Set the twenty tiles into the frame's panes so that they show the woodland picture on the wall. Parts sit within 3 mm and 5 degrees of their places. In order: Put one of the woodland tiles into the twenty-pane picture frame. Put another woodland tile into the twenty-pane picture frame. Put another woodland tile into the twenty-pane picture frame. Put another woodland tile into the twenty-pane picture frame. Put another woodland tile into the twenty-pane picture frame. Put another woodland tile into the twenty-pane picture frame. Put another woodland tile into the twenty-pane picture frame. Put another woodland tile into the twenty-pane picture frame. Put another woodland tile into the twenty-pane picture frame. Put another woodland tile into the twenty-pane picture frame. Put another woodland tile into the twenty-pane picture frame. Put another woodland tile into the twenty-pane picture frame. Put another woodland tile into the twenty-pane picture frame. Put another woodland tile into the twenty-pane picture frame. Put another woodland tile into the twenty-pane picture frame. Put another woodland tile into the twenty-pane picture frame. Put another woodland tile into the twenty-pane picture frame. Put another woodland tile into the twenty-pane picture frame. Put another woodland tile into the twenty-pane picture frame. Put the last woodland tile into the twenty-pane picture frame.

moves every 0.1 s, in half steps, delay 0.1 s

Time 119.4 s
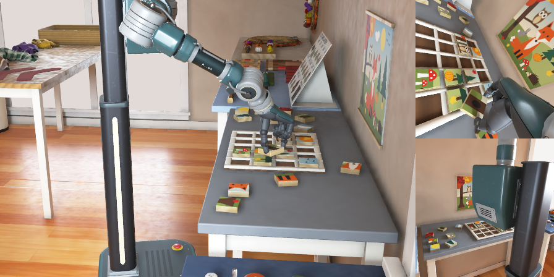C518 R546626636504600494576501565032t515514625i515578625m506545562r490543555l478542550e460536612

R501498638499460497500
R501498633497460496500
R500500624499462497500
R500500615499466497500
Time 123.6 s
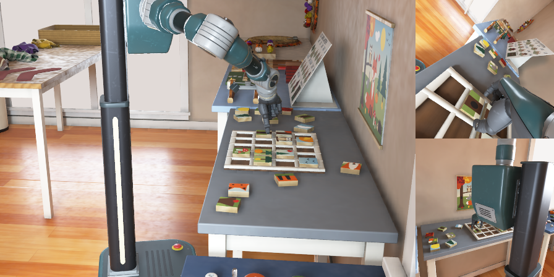C518 R550633706515599498512500599037t515510625i515583626m506544574r490540564l479539558e502546624

Rr500500502
hold
R496498503
R496492503e502490501
R497478501e500476500
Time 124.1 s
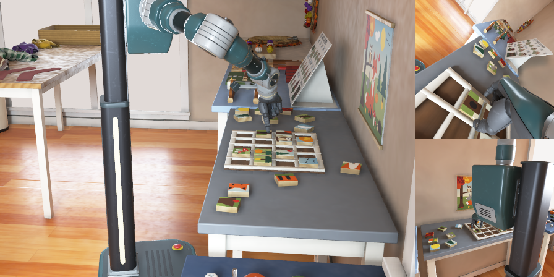C518 R550633706515599498512500599037t515510625i515583626m506544574r490540566l479539559e502545624

R496464503e500462500
R496452503e498454499
R496444503e497452498
R499446502e495454497
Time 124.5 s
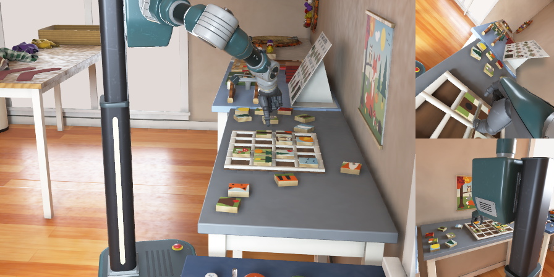C518 R550624706515599498512500599037t515510625i515583626m506544574r490540566l479539559e502536624

R499450502e497454498
R498452503e498454499
R498454503e500454500
R496454503e498454499
